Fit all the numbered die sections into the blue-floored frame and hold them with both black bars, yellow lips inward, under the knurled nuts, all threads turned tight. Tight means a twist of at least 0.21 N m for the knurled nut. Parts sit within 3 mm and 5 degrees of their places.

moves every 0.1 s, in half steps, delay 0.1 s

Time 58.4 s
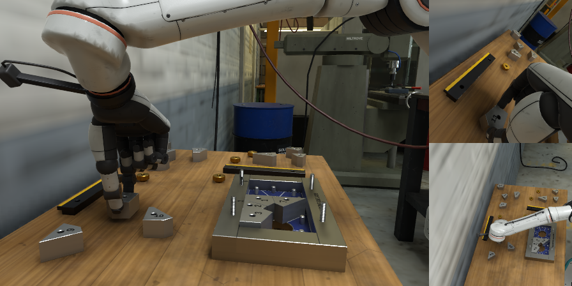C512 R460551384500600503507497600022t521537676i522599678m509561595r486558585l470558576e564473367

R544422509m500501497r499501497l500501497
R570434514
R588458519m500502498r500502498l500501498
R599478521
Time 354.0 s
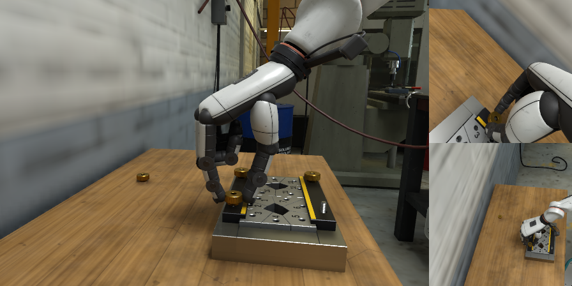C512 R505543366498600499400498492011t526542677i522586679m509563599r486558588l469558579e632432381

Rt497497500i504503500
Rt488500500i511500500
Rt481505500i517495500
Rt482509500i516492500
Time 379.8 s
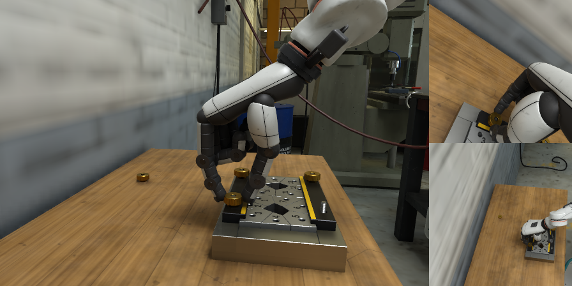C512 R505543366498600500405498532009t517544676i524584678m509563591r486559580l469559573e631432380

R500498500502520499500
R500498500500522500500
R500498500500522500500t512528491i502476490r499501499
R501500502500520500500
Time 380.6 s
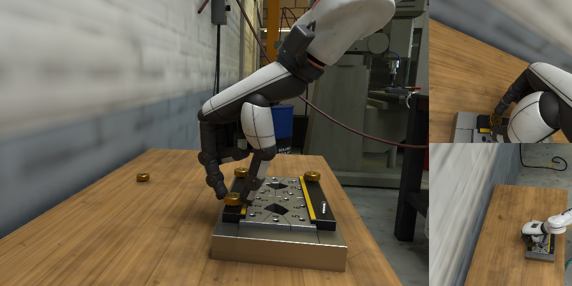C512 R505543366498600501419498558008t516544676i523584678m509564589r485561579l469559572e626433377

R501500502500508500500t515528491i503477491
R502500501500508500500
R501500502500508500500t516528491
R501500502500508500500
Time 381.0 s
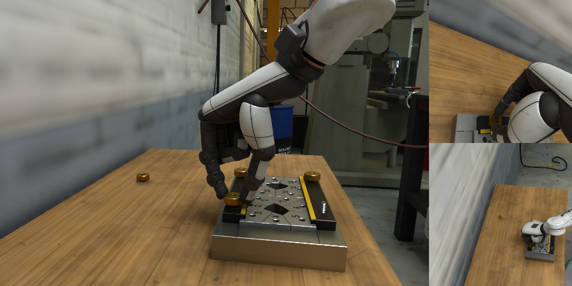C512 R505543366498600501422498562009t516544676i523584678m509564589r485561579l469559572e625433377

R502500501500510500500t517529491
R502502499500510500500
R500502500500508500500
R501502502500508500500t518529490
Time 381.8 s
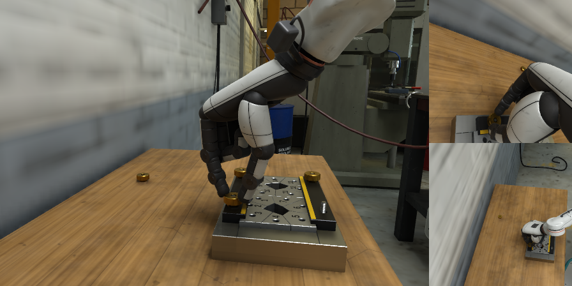C512 R505542366498600501425498566005t522546676i523581677m509563589r485561579l469559572e624433376

Rt497512496r500500501l501500501
Rt497512496m500500501
R498510501t497506498i501493497m500500503r500499502l501499502
Rt496494501i499507501m499499510r500499505l502497507
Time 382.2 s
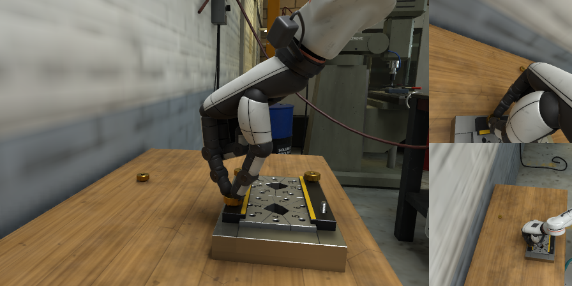C512 R505541366498600501425498567000t526553674i523578676m509563589r486561580l469559573e624433377

R500508500t496484502i498518502m499499513r500497511l501498507
R501506502t497482503i498520503m500499507r500498507l500499505
R499500511500502500500t497480503m500500503r500500503l500499502
R493494519500506500500t497481503i499505500m500500503r500500503l500500502
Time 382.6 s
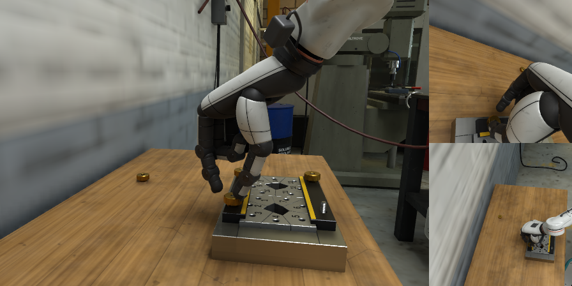C512 R504542366498600501426498567016t522542676i522595678m509562601r486558590l469557580e624433376

R472484541500514500500t499494501i500501500l500500502
R455482564502522499500t501502500m500500503r500500503l500500502
R440488585502528499500t501505500i500499500r500499502l501500502
R431496598501532502500
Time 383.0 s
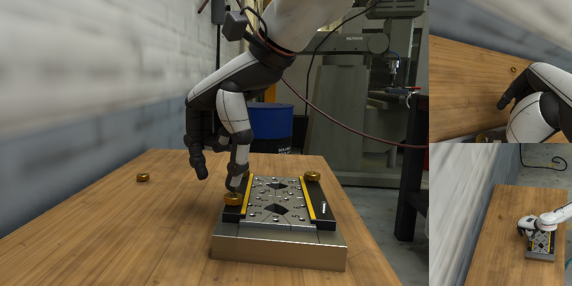C512 R497539377499600501435498576027t521532677i522598678m509562605r486558593l469556582e619434376

R427498605501536502500l501499502
R426498607502538501500
R424496608504538501500
R427498605505536503500
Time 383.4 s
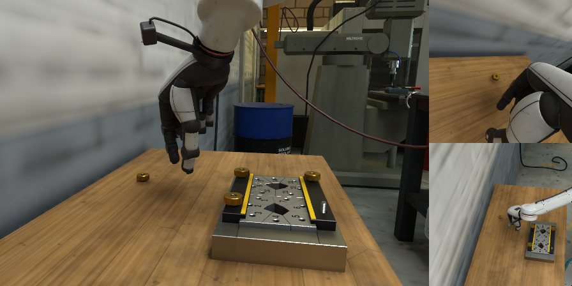C512 R481539400500600501458499591023t521535677i522598678m509562605r486557594l470555585e602440378

R429498603503534503500
R429496603502534501500
R435498595502532501500
R443502580503528503500
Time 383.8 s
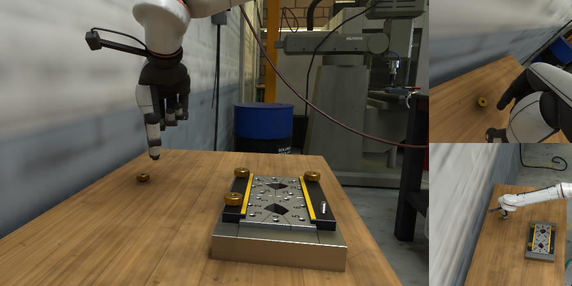C512 R465539422501600502483498599023t521535677i522598678m509562605r486557594l470555585e581453383

R461512554503520503500
R478528533502510501500
R490542515502504501500
R497550505
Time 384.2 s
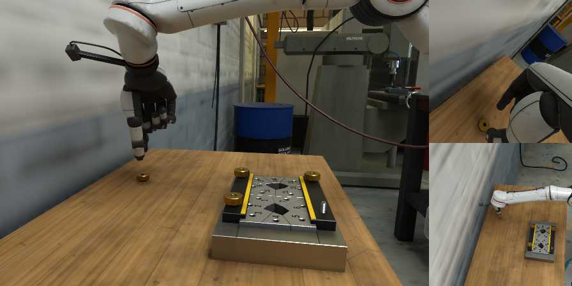C512 R458544433501600503496497600023t521535677i522598678m509562605r486557594l470555585e568467388

R500540500
R502526499
R502512499
hold
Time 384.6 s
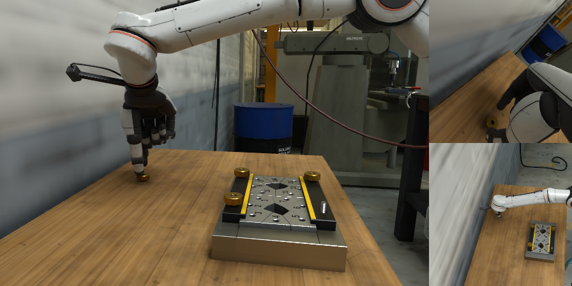C512 R458552433500600503497497600023t521535677i522597678m509562605r486557594l470555585e566469388

hold
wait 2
R504504501t500502500i500499500
R506510500
R506516500
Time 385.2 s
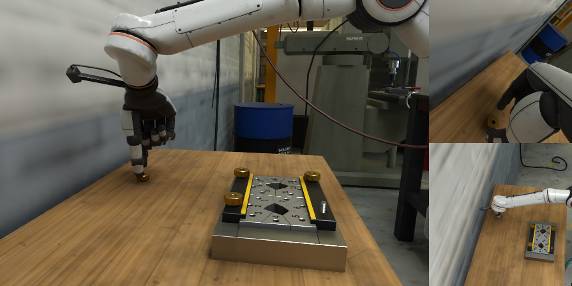C512 R457552433500600503497497600023t521535677i522597678m509562605r486557594l470555585e566469388

R506518500
R504516501
R502512501
hold
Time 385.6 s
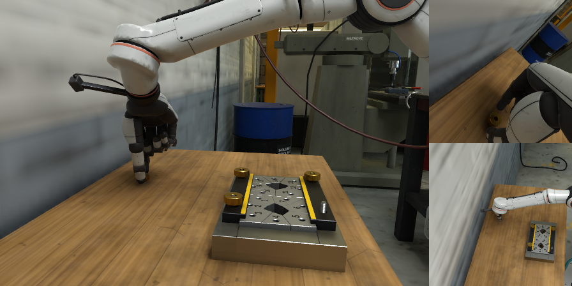C512 R458556433500600503496497600021t521537677i522597678m509562605r486557594l470555585e566469388

hold
hold
Rt500506500i500495500
R502500499
Rt500506500i500495500
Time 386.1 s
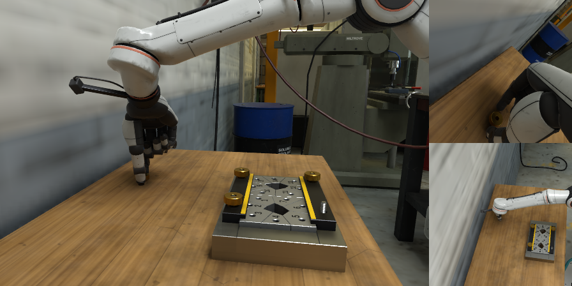C512 R458557433500600503497497600017t521540677i522595678m509562605r486557594l470555585e566469388

Rt500506500i500494500
Rt500506500
Rt500506500i500494500
Rt500506498i500494498
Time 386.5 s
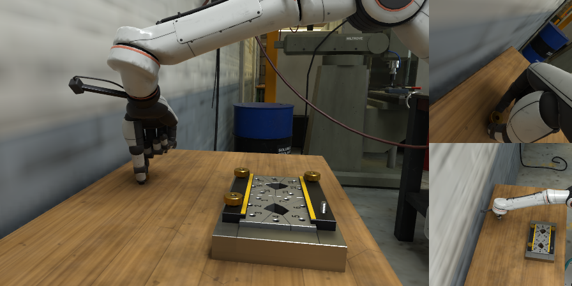C512 R458557433500600503497497600010t521545678i522589679m509562605r486557594l470555585e566469388

Rt501516495i502484495m500500497r500501497l500501497
Rt502526491i504475491m500499495r500500496l501500496
R502500501t503529490i505474490m500500495r500500496l501501496
Ri505473490m500500495r500500496l501501496
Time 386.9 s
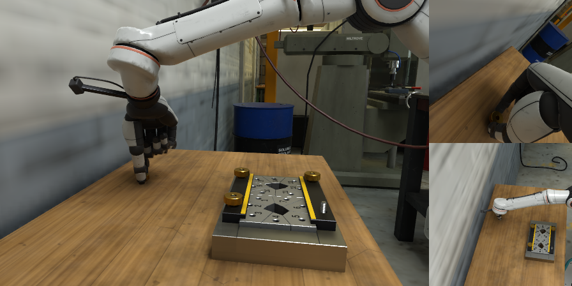C512 R458557433500600503497497600007t522546677i522587678m509562601r486557591l470556581e566470388

R502498501m500500496r500500496
R502492501m500500496r500501496l500501497
R502482501m500500496r500501496l500501497
R504460499m500500496r500501496l500501497
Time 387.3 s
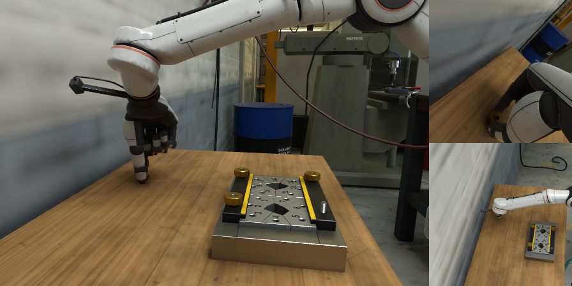C512 R458557433500600503497497600007t522547677i523587678m509562596r486557586l470557577e566469388

R507440496501498502500m500500496r500501496l500501497
R520428484500492500500m500500496r499501497l500501497
R540430466500484500500
R559444449500478500500m500502498r499502498
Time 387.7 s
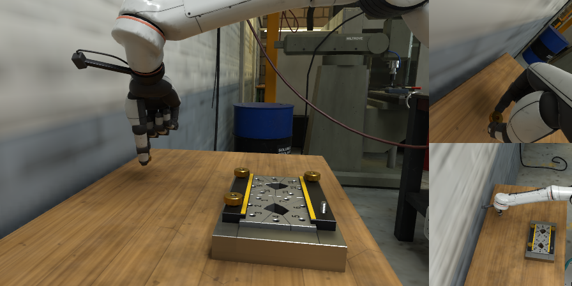C512 R461544431499600503492497600007t522547677i523587678m509562591r486558581l469559573e570464387

R572468437500474500500
R578484431499470498500
R585492425499468498500m500500499r500502499
R592496419499466498500
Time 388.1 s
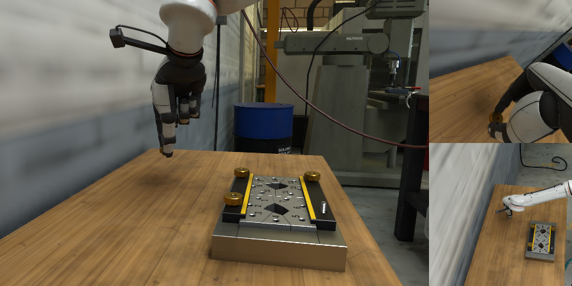C512 R476537417498600504471496596008t522547677i523587678m510564589r485560580l469559573e590446382

R597500415499464498500
R597500415498464499500
R594500418497466497500
R594500418497464497500
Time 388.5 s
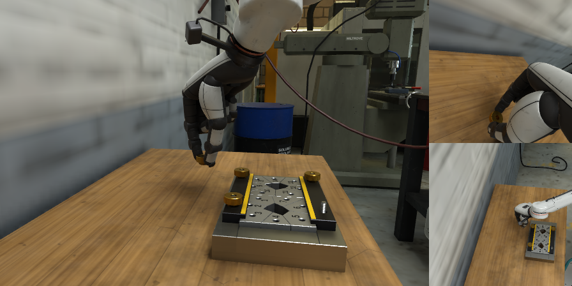C512 R497537398497600504446496584008t522547677i523587678m510564589r486561580l469559573e614435379

R594500418497464497500
R596500418497464497500
R593498416497464497500
R592500419497464497500
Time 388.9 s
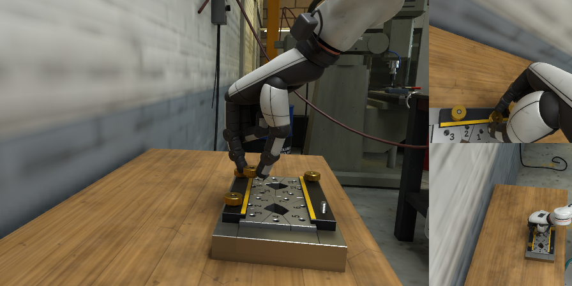C512 R514537381497600503428496569008t522547677i523587678m510564589r486561580l469559573e637432381

R583500425497468497500
R575500432497470497500
R553498452496478495500
R533498470496486495500
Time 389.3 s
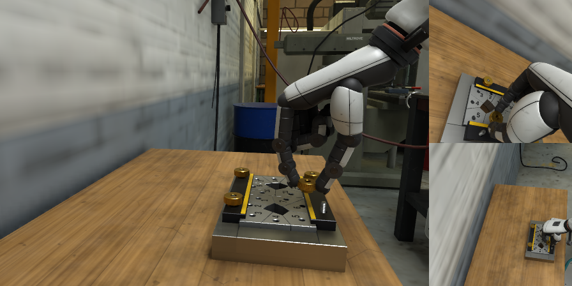C512 R535537363496600503412495547008t522547677i523587678m510564589r486561580l469559573e656434388

R513500486
R503500497
hold
hold
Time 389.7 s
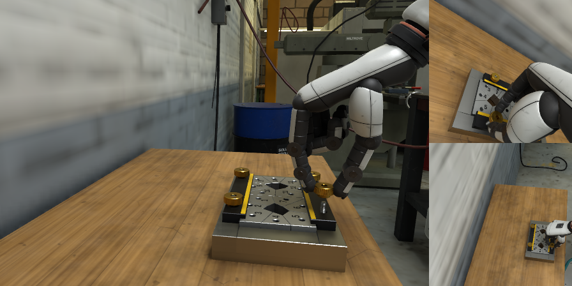C512 R538537360498600502410497543008t522547677i523587678m510564589r486561580l469559573e659435391

hold
hold
R500502500
R500506500
R500510500t504528490
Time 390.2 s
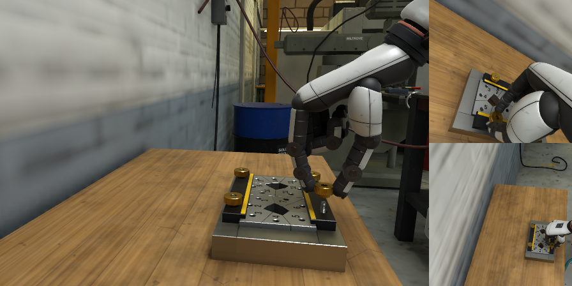C512 R538538360498600501410498543008t522547677i523587678m510564589r486561580l469559573e659435391

R500510500
R502508501
R502508501
R500508500
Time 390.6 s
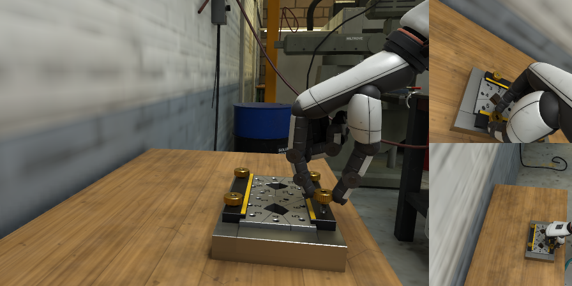C512 R538540360498600501410498543008t523547677i523587678m510564589r486561580l469559573e658435390

R500508500
R501506502
R501504502
R501504502
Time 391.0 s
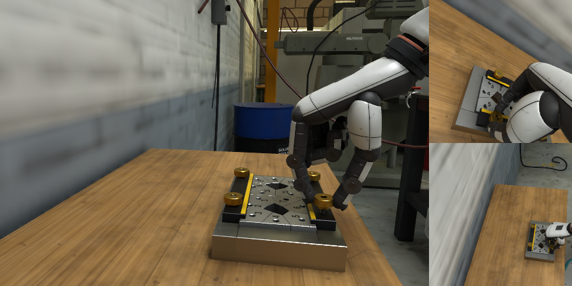C512 R538542360498600501410498543008t523547677i523587678m510564589r486561580l469559573e657435390

R498504501
hold
R501498502
hold
hold
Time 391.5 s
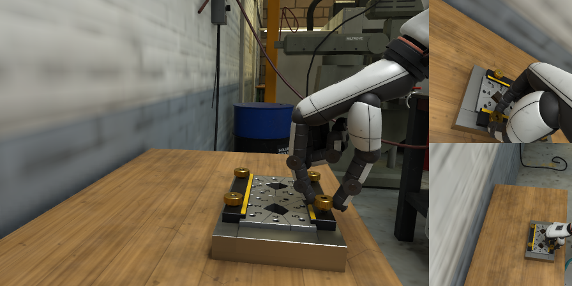C512 R538542360498600501410498543008t523547677i523587678m510564589r486561580l469559573e657435390

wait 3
R498500501t501510497i501490497m500500501r500500501l500500501
Rt500499500i500501500m500500503r500499502l500499502
Rt500496500i501505500m500499504r500499503l501499503
Rt495497500i505504500m500499504r500499503l501499503
Rt488501500i511500500m500500503r500500503
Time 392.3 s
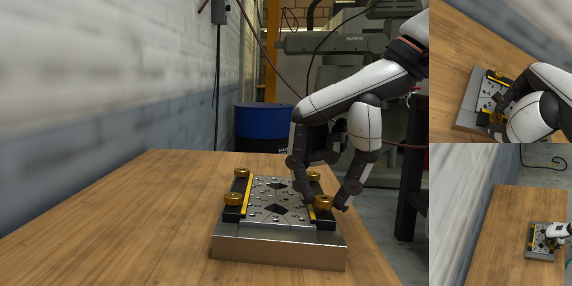C512 R538542360498600501410498543011t522544677i523589678m510563591r486560582l469558575e657435390

Rt484506500i515494500m500500503l500500502
Rt486509500i513492500r500500502
Rt495510499i506491499m500500502l501500502
Rt504511499i498490498r500499502
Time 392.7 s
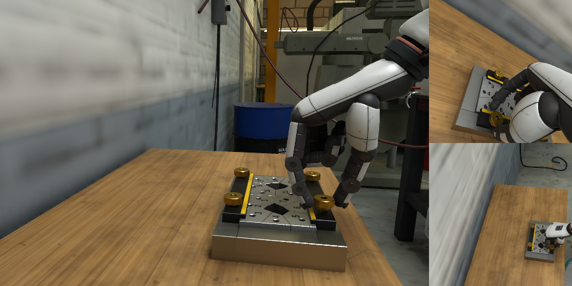C512 R538542360498600501410498543006t506547677i539586678m510563595r486560585l469558577e656435390

Rt509512499i493488497m500500501
Rt511509500m500500501l500500501
Rt511508499i495493498r500500501
Rt512508498i495493497m500500501
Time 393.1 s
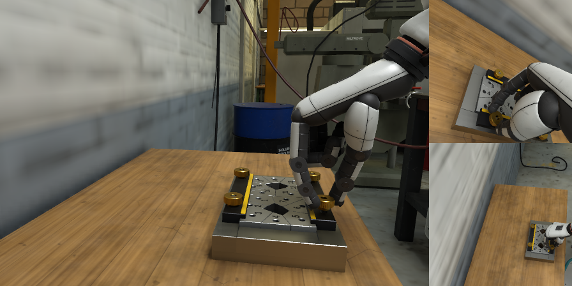C512 R538542360498600501410498543000t506552677i537580678m510563597r486559587l469558579e656435390

Rt512508498i494493497
Rt513509497i493493496
Rt514510497i493492496m500500501
Rt514512496i493491496l501500501
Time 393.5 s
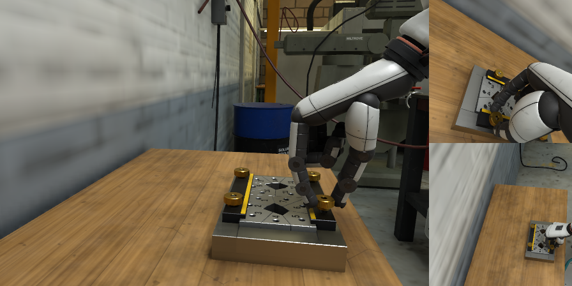C512 R538542360498600501410498543004t511548677i533584678m510563597r486559588l469558579e656435390

Rt513513496i494489496
Rt512514496
Rt507502499i497500500
Rt504499499i498503500
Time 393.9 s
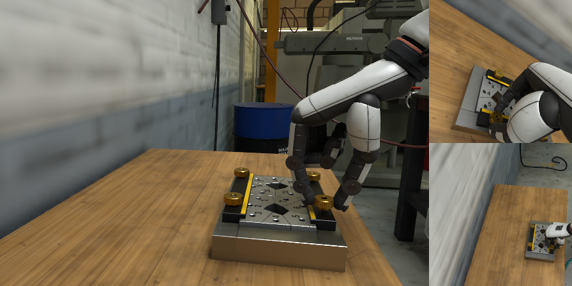C512 R538542360498600501410498543009t520545678i523587678m510563598r486559588l470558580e656435390

Rt503498499i499504500
Rt498498500i502503500
Rt491500500i509501500
Rt484504500i515496500
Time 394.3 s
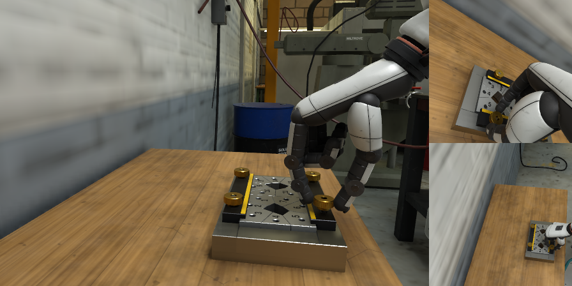C512 R538542360498600501410498543013t524542677i522591678m510563598r486559588l470558580e656435390

Rt483509500i516492500
Rt489510500i509492500
Rt499511499i501491498
Rt508512498i495489497
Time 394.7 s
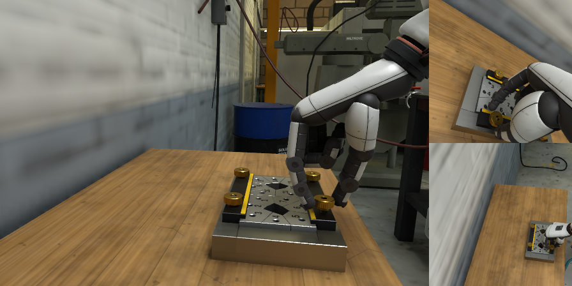C512 R538542360498600501410498543003t505549677i540584678m510563598r486559588l470558580e656435390

Rt511513498i494488497r500500501
Rt512509499i495491498
Rt512508499i495492497
Rt513509498i494493496
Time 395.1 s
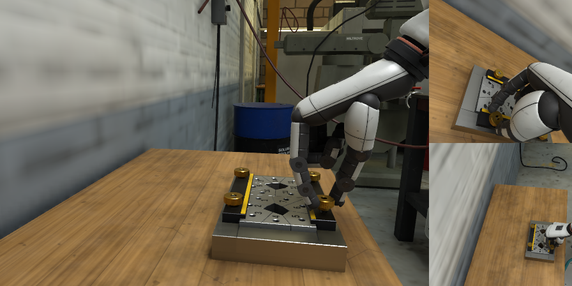C512 R538542360498600501410498543000t506552677i538580678m510563598r486559589l470558580e657435390

Rt514509497i493493496
Rt515510497i493492496
Rt515511496i492491496
Rt515513496i493489496
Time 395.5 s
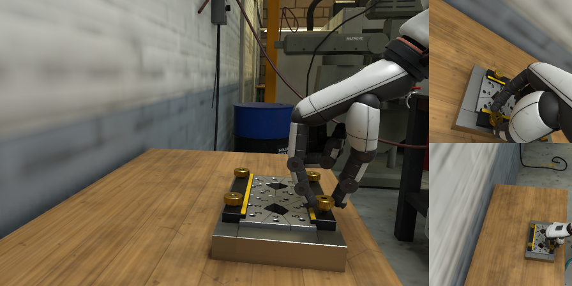C512 R538542360498600501410498543006t511547677i532585678m510563598r486559589l470558580e656435390

Rt513515496i495488496
Rt509515496
Rt503500499i498501500
Rt502497499i498504500
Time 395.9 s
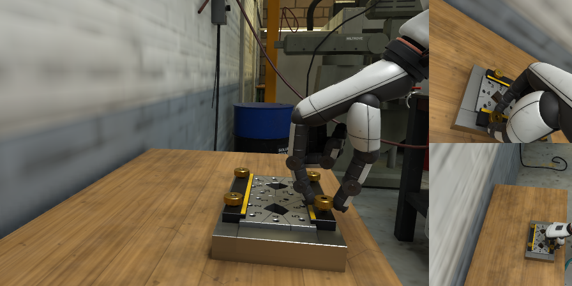C512 R538542360498600501410498543009t523545677i523587678m510563598r486559589l470558580e657435390

Rt500497499i499504500
Rt494499500i506502500
Rt486503500i513499500
Rt482508500i517494500
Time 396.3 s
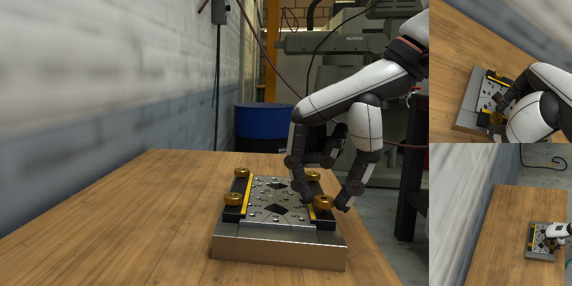C512 R537542360498600501410498543014t522542677i523591678m510563598r486559589l470558580e656435390

Rt487510500i513492500
Rt496510500i505491499
Rt505511499i497489498
Rt509512498i493488496
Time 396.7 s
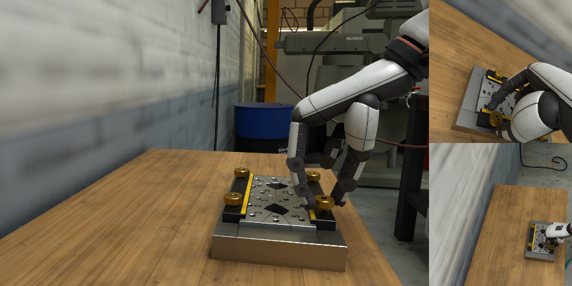C512 R538542360498600501410498543001t504551677i541583678m510563598r486559589l470558580e656435390

Rt511509499i494492498
Rt511508499
Rt512508498i495493497
Rt512509497i494493496
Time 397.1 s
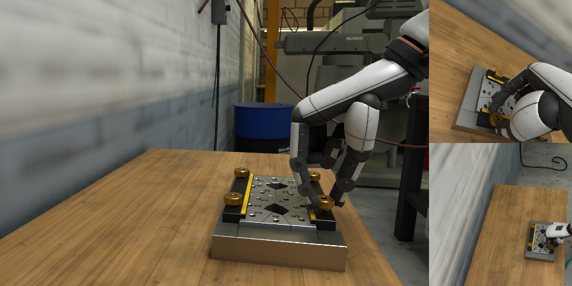C512 R538542360498600501410498543000t507551677i537581678m510563598r486559589l470558580e657435390

Rt513509497i493493496
Rt514511497i493492497
Rt514512496i493490496
Rt513513496i494489496
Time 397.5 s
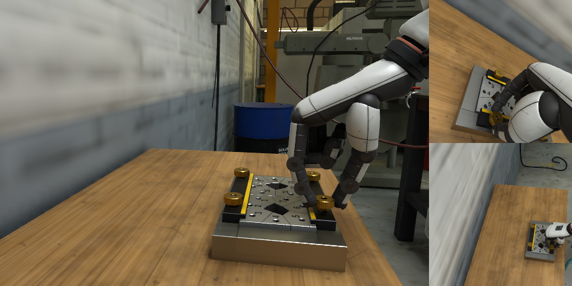C512 R538542360498600501410498543006t514547677i530585678m510563598r486559589l470558580e656435390

Rt511514496
Rt505501499i497501500
Rt504499499i499503500
Rt502498499i499504500
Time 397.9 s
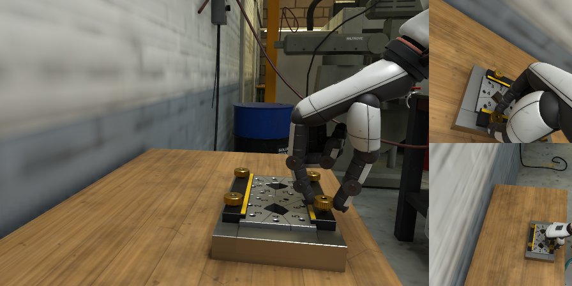C512 R538542360498600501410498543010t522544677i522588678m510563598r486559589l470558580e656435390

Rt497498500i503503500
Rt489501500i511500500
Rt483505500i516496500
Rt483509500i515492500
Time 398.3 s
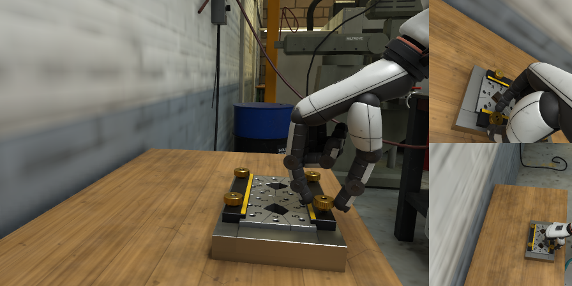C512 R538542360498600501410498543014t520542677i526591678m510563598r486559589l470558580e656435390

Rt492510500i508492500
Rt502511499i500490498
Rt509512499i494488497
Rt510513498i494488497
